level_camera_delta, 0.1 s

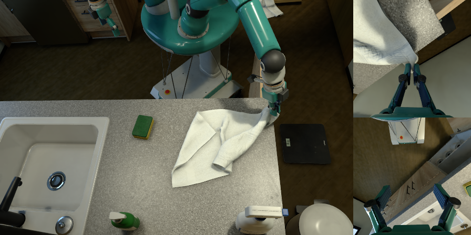R -395 743 876, 0 100 0, 65 0 -76, 96. L 238 881 499, 16 97 -19, 75 1 66, 5. Camera 1821, -13 86 49, 99 15 0

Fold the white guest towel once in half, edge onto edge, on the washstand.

R500500500 L498513526505482501501
